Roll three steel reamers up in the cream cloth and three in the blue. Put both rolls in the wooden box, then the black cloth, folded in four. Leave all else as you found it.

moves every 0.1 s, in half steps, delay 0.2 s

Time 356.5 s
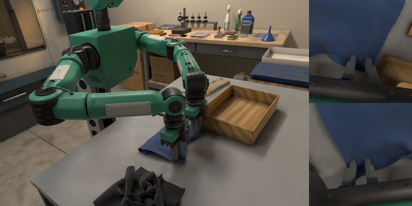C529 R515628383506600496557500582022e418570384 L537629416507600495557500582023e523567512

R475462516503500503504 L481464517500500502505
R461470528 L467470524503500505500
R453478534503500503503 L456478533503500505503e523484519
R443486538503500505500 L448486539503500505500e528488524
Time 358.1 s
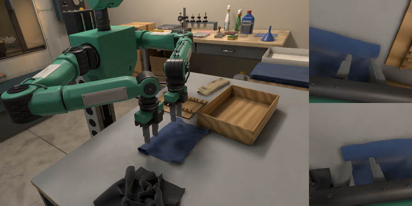C529 R492619399500600500557500582038e399567382 L516621431500600500558500582039e535560523

R493522506e498502500 L495520505
R493518506e498502500 L497518505
R495514505e500500500 L497514505
R499510504 L497512505
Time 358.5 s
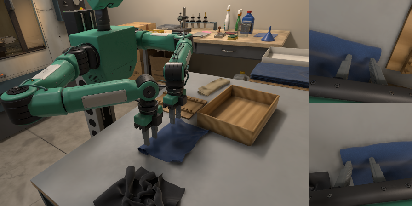C529 R490624399500600500557500582038e398568382 L515625432500600500557500582039e535562523

R499504502 L499506502
R499502502
hold
hold
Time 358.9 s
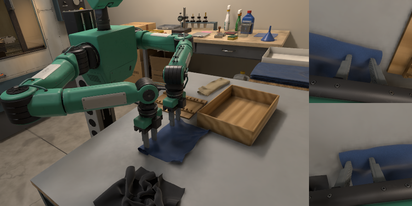C529 R490625399500600500557500582038e398568383 L515627432500600500558500582039e535563523

hold
R499502502 L499500502
R497504503
R493504506 L495502505
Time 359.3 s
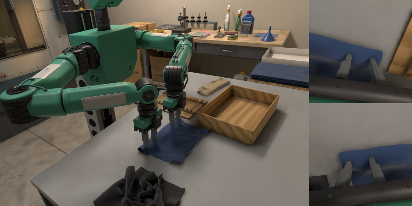C529 R490625399500600500557500582038e398568383 L515627432500600500558500582039e535563523

R490504509 L490502509
R484506512 L483502514
R481506515 L477504518
R477506516 L476504518
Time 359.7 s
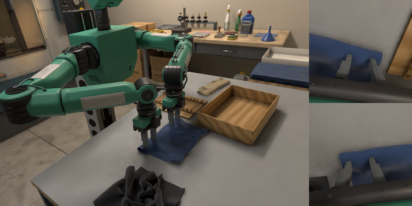C529 R489625401501600500557499582038e396568383 L513627433500600500557500582039e536563523

R477506516 L476504520
R477506516 L474504521
R477506516 L474504521
R476504518 L474504519
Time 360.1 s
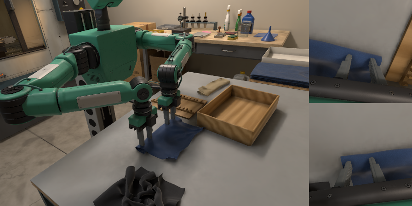C529 R484625404501600500557499582039e393568383 L507627437500600500558500582039e537563525

R476502518 L476502518
R480498513 L479496517e500490500
R490488509 L486486511e500488502
R499480502 L499478504e500492502
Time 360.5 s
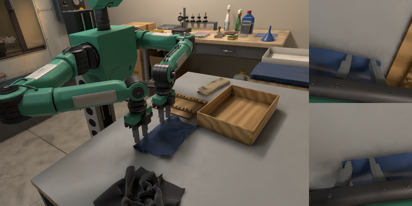C529 R480625407500600500557500582039e389568383 L503627440500600500558500582039e538562526

R506474499 L508476498e498492499
R516480490 L520480489
R523486484 L527486483
R522492487 L525490484
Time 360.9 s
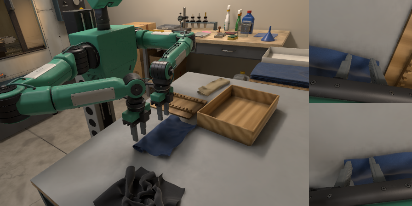C529 R480622406500600500557500582038e390567383 L503623440500600500558500582039e538560526

R515494492 L516494490
R507496496 L507496496
hold
R499498502
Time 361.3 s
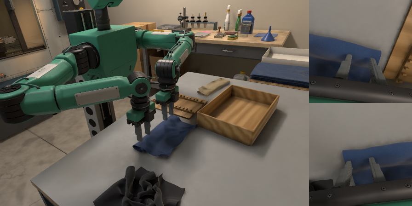C529 R485620403500600500557500582038e393567383 L508622436500600500558500582039e537560525

hold
hold
R500504502 L499506502
R500512502 L499514502
R499520502 L500520502
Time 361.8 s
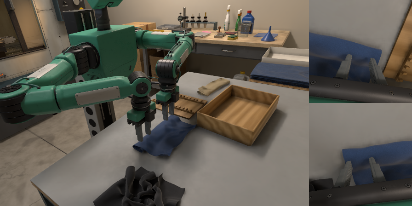C529 R485621403500600500557500582038e393567383 L508623436500600500558500582039e537560525

R499522502 L499520502
R495516505 L495516505
R490508509 L490508511
R483504514 L483502514
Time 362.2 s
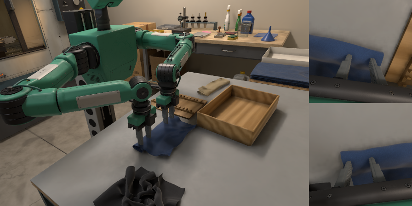C529 R485625403500600500557500582038e393568383 L508627436500600500558500582039e537563525

R479504517 L479504517
R479504515 L477502518e503496505
R477504518 L476502518
R477504518 L476502518
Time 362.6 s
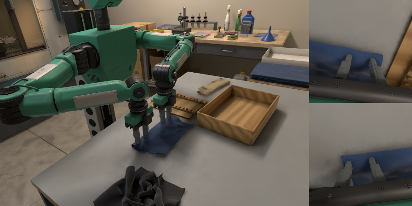C529 R481625406500600500557500582038e390568383 L504627439500600500558500582039e538562526

R476502518 L476502520
R476502518 L476502520
R476500518500500502500 L478500520
R481494515 L483494514
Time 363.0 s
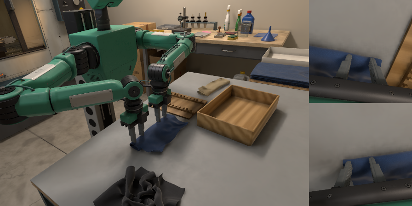C529 R476626410501600500557500582039e386568384 L499627443500600500558500582039e539562527

R490484509 L488484509
R499476502 L497476503
R507476496 L508476498
R518482490 L520480489
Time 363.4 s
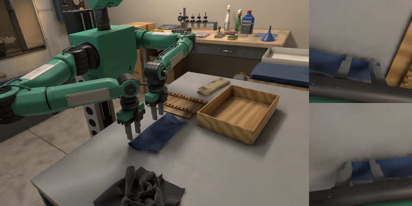C529 R474623411500600500557500582038e384568384 L496625444500600500558500582039e539561527

R525488484 L527486483
R522492487 L523490484
R515494492 L516494490
R507494496
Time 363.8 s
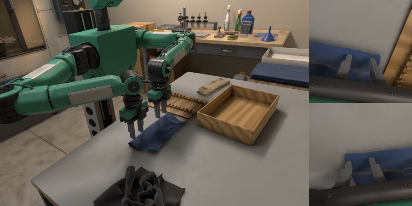C529 R478621408500600501557500582038e388567384 L501622441500600500558500582039e538560527

R502496500
hold
L500498502
hold
R502506500e504494499 L502506500e498500499
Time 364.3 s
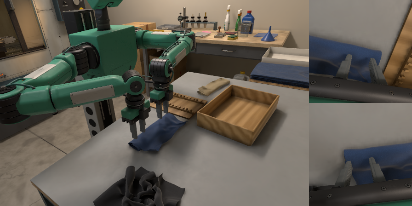C529 R479620407500600500557500582038e389567383 L502622440500600500558500582039e538560526

R504512499 L506514499
R506518499 L508518498
R504522499 L506520499
R497516505 L500516502
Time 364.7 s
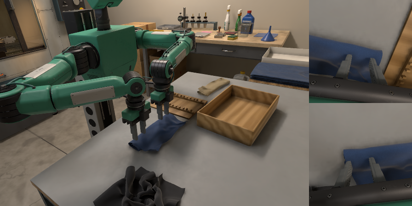C529 R480622407500600500557500582038e390567383 L503624440500600500558500582039e538561526

R492506508 L491510506
R483502514 L483502514
R479502517 L477502518
R477502518 L476502518
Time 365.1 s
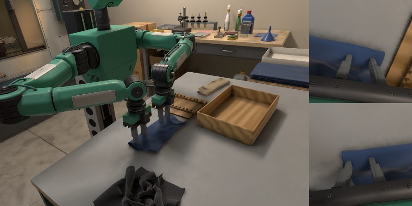C529 R479625407500600500557500582038e388568383 L503627440500600500558500582039e538562526

R476502518 L476502518
R476502518 L474502521
R476504518 L474502521e500498500
R476502518 L474502519e500494502
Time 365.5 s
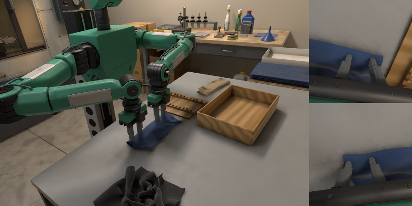C529 R475625411500600500557500582038e384568384 L498627444500600500557500582039e539562527

R476500518 L476502518
R481494515 L481494515
R488484509 L486484511
R499476502 L497476505
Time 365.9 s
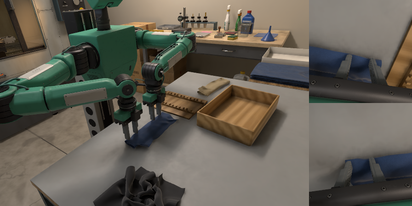C529 R470626414500600500557500582038e381568385 L493627447500600500558500582039e539561527

R508476498 L508476498
R520482489 L520482489
R527488483 L527488483
R523492484 L525492484
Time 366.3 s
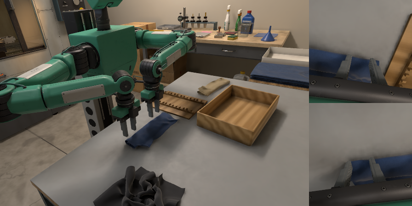C529 R470622414500600500557500582038e382567385 L493623447500600500558500582039e539559528

R514494490 L516494490
R507496496 L505496497
hold
hold
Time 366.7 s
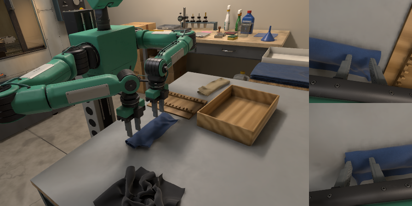C529 R475620410500600500557500582038e385567384 L498622444500600500558500582039e539559527

hold
R504504499 L508506498
R511512493 L513514495
R514520490 L515520492
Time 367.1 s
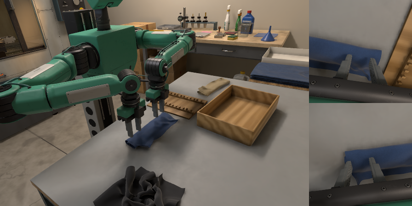C529 R475621410500600500557500582038e385567384 L498622443500600500558500582039e539560527

R513522493 L512520491
R502516501 L504516499
R492508508 L494508508
R483506514500500500503 L483504514
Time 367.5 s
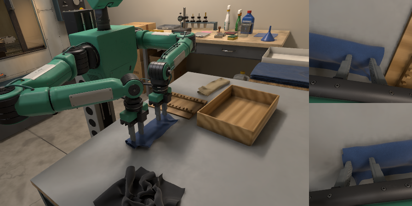C529 R478625408500600500557500582038e387568384 L501626441500600500558500582039e538562526

R477506518500500500503 L477506518
R476506518500500500497 L476506518e500494502
R474506519e484496504 L476506518e500494502
R474506519499500502500 L476506520e500502500
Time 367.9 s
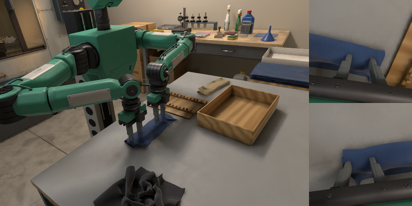C529 R474625411501600501558499582039e384568384 L497626444500600499557500582039e539561527

R476504518 L476506520
R474504519 L476504520
R474502519 L476502518
R479494515500500502503 L479494515
